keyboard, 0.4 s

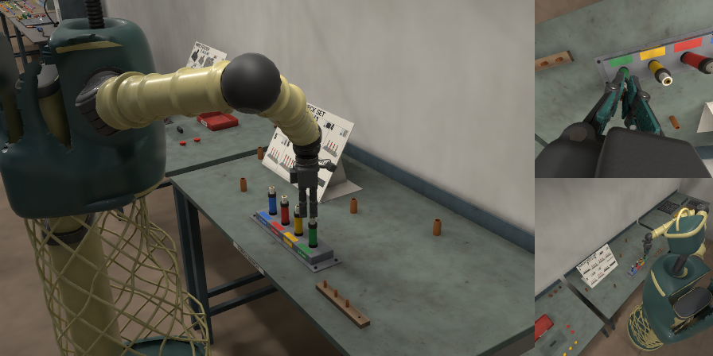R 76 800 1463, 0 100 0, 2 0 100, 8. Base. Camera 957, -2 43 90, 100 5 0

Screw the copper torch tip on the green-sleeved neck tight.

> d2 w5 e28 x8
